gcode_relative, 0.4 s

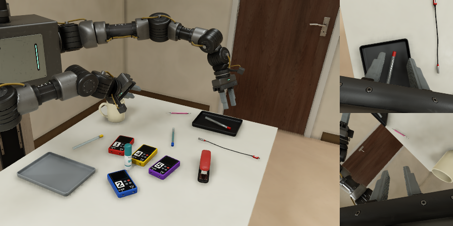R 430 295 206, -16 90 -41, -45 -44 -78, 29. L 640 653 119, 42 -2 -91, -6 -100 0, 44. Base. Camera 1269 -475 684, -58 68 -44, 74 67 6

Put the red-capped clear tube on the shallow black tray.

M2
